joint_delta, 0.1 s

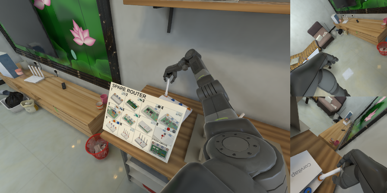R joints 57 58 -14 36 78 -81 -64, 499 -633 174, 4 1 -100, 90 44 4, 14, tips 15 27 125, 15 68 125, 7 44 74, -10 40 66, -22 39 60. L joints 55 111 -18 125 101 -81 36, 296 417 425, 0 0 -100, -98 -17 0, 96, tips 15 12 123, 21 -106 124, 4 -106 125, -13 -107 122, -28 -104 102. Torso joints 319. Base. Head -39 40. Camera 67 -55 638, 58 -48 -66, -63 -77 1

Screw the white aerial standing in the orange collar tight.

R500500500501500500501493t500506500i500497500m500500500r500500500l500500500 B500500500
